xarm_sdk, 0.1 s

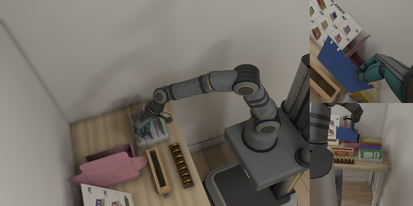R 522 -159 1040, 6 8 -99, 100 -2 6, 0, tips 13 34 105, 19 45 106, 3 44 105. Base. Camera 575 514 2195, -11 -57 -82, -93 34 -12
arm.set_servo_cartesian([521.6, -158.5, 1040.4, 176.6, -4.8, 89.3])
arm.set_gripper_position(0)
arm.move_thumb(13.1, 34.0, 104.9)
arm.move_index(18.5, 44.7, 105.7)
arm.move_middle(2.8, 44.1, 105.2)
base.move(0.0, 0.0, 0.0)

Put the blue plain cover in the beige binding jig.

arm.set_servo_cartesian([523.3, -122.5, 1005.3, 176.6, -4.9, 89.3])
arm.move_thumb(13.8, 42.0, 102.3)
arm.move_index(17.4, 40.3, 103.6)
arm.move_middle(3.4, 41.5, 104.2)
base.move(0.0, -0.1, 0.0)
